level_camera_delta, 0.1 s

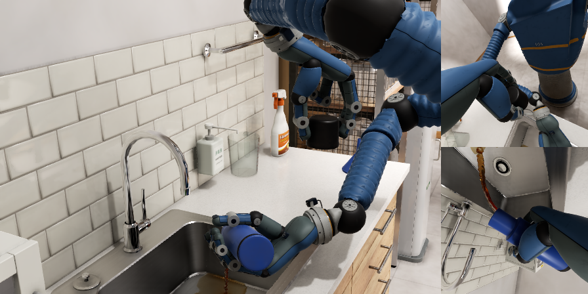R -25 579 1108, -89 -44 -5, -40 85 -35, 8, tips 28 56 196, 37 98 198, 7 83 197, -21 88 192. L 223 359 1170, -3 100 -3, -94 -3 -33, 63, tips 27 -29 198, 42 -119 200, 11 -118 200, -19 -69 89. Camera 743, -1 32 95, 100 3 0

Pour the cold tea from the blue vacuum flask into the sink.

R498495511482499496492t502515496i500493498m500500500r500498499 L501497500504443497485t501475495i499512498m500512497r500500500
